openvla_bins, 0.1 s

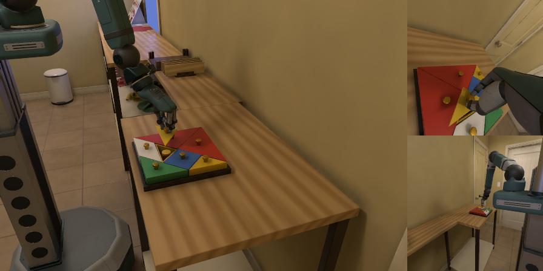R -114 -24 935, 2 82 57, 81 33 -49, 5, tips 15 32 124, 16 60 125, 7 45 62. Base. Camera 532, -1 -88 -48

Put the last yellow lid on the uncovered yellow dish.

127 131 122 128 131 130 0 128 128 128 128 128 128 128 128 128 128 128 128
